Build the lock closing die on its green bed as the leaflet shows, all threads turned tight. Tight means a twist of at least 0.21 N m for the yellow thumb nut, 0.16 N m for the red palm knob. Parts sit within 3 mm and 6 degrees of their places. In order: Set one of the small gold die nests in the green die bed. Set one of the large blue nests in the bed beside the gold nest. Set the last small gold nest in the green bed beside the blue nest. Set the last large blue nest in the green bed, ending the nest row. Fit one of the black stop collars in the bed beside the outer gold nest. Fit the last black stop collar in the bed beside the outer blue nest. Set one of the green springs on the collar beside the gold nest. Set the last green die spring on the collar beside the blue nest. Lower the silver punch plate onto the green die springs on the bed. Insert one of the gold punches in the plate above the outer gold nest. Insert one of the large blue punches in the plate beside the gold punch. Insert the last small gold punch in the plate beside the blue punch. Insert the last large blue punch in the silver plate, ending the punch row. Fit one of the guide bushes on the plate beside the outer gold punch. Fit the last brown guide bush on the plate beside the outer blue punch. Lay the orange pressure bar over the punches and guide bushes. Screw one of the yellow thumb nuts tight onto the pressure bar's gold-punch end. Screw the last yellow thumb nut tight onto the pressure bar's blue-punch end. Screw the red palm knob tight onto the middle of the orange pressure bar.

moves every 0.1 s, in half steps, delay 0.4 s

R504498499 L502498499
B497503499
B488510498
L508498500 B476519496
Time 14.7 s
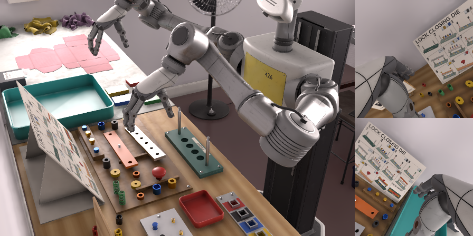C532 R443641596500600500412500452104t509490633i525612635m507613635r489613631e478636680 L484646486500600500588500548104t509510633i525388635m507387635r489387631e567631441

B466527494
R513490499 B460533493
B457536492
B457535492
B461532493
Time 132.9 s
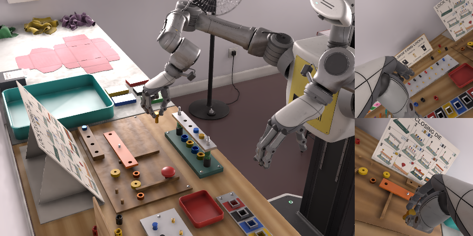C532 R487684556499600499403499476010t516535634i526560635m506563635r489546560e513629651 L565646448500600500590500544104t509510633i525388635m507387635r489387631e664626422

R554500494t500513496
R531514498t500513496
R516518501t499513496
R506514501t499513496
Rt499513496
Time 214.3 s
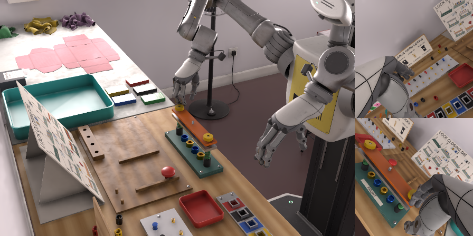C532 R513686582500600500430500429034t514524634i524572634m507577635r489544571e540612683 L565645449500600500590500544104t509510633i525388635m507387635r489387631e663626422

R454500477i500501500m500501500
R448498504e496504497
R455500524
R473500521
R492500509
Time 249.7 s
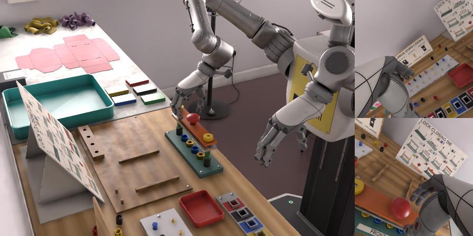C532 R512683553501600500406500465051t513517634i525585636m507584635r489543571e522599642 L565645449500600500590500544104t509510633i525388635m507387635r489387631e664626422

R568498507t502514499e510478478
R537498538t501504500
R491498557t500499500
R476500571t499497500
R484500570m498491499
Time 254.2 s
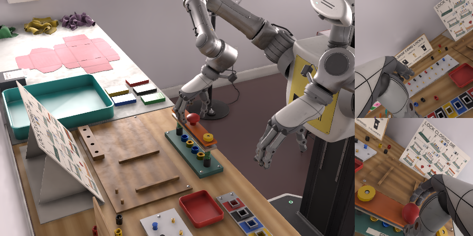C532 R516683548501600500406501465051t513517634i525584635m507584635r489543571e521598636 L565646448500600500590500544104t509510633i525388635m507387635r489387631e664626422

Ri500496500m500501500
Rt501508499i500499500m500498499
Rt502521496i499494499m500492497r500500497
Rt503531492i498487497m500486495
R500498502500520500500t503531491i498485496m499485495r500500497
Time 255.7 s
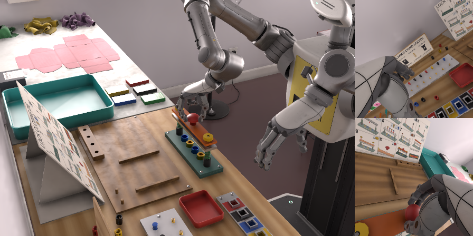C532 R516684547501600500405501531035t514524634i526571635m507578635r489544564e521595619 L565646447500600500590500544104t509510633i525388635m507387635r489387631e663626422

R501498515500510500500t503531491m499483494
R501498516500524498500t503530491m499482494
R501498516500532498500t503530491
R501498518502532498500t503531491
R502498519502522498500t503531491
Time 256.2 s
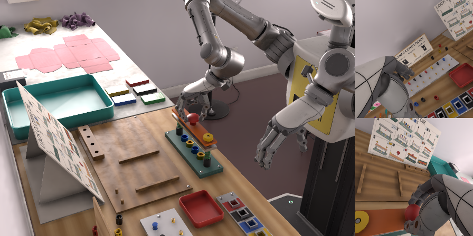C532 R516683547500600499401500514035t514524634i526573635m507578636r489546561e521595620 L565646448500600500590500544104t509510633i525388635m507387635r489387631e663626422

Rt503531490
R503498517500504500500t503531490
Rt503531490
Rt503531490m499483494
R501498504500500500500t503531490
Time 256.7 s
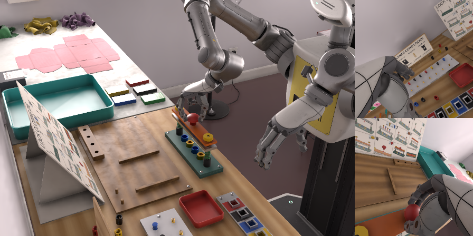C532 R516683547500600499407501536035t514524634i527572635m507578636r489547560e521595615 L565646447500600500590500544104t509510633i525388635m507387635r489387631e663626422

Rt503531491
Rt503531491
Rt503531491
R502498502500500500500t503531491
Rt503531491
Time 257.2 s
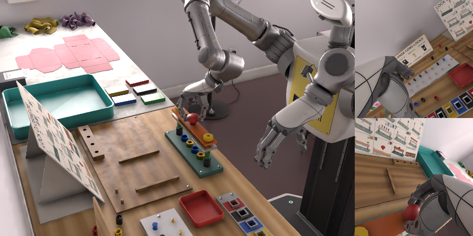C532 R516683547500600498407500536035t514524634i527572635m507578636r489547560e521595614 L565646448500600500590500544104t509510633i525388635m507387635r489387631e663626422

Rt503530491m499482494
Rt503530491
Rt503530491
R501498506500504500500t501517496i499494498m500490497
R504498513500506498500t500502500i500499500m500499500
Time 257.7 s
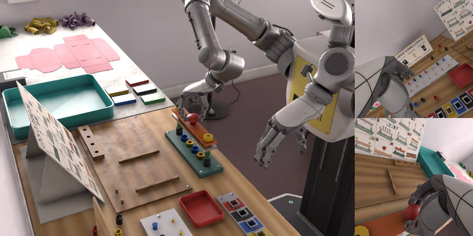C532 R516683547499600498406500535035t514524634i526572635m507578636r489547560e521595614 L565646448500600500590500544104t509510633i525388635m507387635r489387631e663626422

R503498517502508498500t500499500i500501500m500501500
R503498515502508498500
Ri499500500m500501500
R502498509500502500500t500501500i499499500
R501500506500502500500t500497500i499502500m500505500
Rt499494499i499509499m500507499r500498505
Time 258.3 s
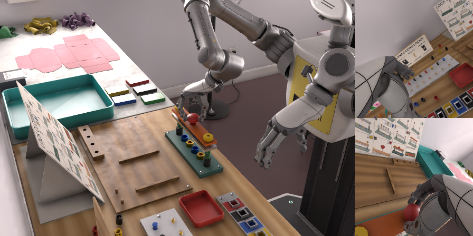C532 R516683548500600499407501538039t514522634i527574635m507579636r489547560e521595614 L565646448500600500590500544104t509510633i525388635m507387635r489387631e664626422

Rt499492499i499513499m500508499
R502498502t499495500m500505500r500499506
Rt500499500i499504500m500501500r500499506
Rr500499505
Rr500499504
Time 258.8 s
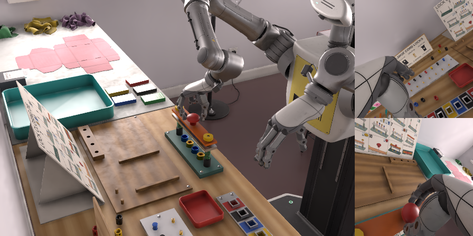C532 R516683549500600499409501540047t513518634i526578635m507584636r489546561e521596614 L565646448500600500590500544104t509510633i525388635m507387635r489387631e664626422

R501498504i500499501
hold
hold
hold
R502478502t499497500i500503500m500503500
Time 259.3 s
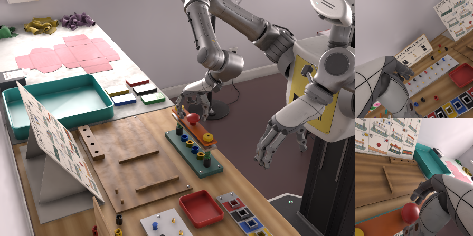C532 R516683549500600499408501540058t513514634i525588635m507588635r489544570e521596614 L565646448500600500590500544104t509510633i525388635m507387635r489387631e664626422

R501456504t499494500i500507500m500507500
R502436513t498490500i500510500m500510500
R498422520t498489500i500511500m500511500
R495420536t498489500i500511500m500511500
R495426548t498489500i500511500m500511500e524474564
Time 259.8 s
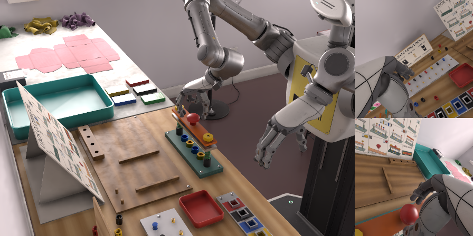C532 R516680549500600499408501540060t512513634i525589636m507589635r489544571e522595615 L565646448500600500590500544104t509510633i525388635m507387635r489387631e664626422

R494434550t498489499m500511500
R495442546t499492499i500507499m500508500
R495456536i500505499
R497470526
R499482516
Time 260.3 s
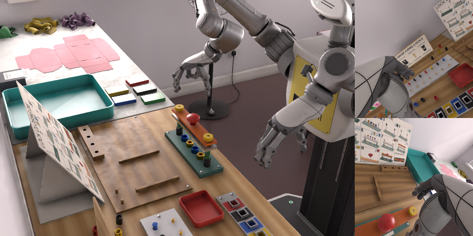C532 R515660557500600499408501540094t510496634i525607636m507606635r489544571e528588629 L565646448500600500590500544104t509510633i525388635m507387635r489387631e664626422

R500488510
hold
hold
hold
hold
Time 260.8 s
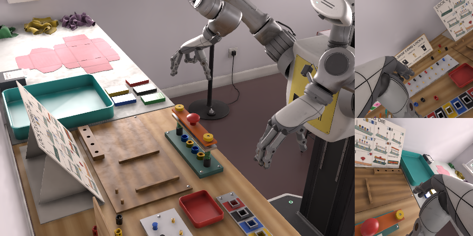C532 R514651565501600499408501540104t509490633i526613635m507612635r489544571e531586640 L565646448500600500590500544104t509510633i525388635m507387635r489387631e664626422

hold
hold
hold
hold
hold
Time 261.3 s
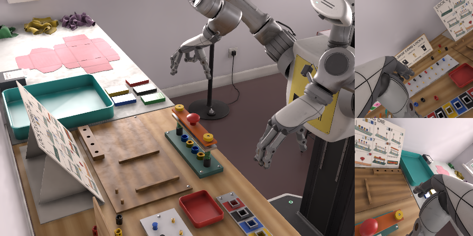C532 R514651565501600499408501540104t509490633i526613635m507612635r489544571e532586640 L565646448500600500590500544104t509510633i525388635m507387635r489387631e664626422

hold
hold
hold
hold
hold
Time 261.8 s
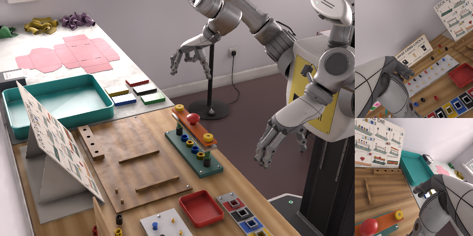C532 R514651565501600499408501540104t509490633i526613635m507612635r489544571e532586640 L565646448500600500590500544104t509510633i525388635m507387635r489387631e664626422

done
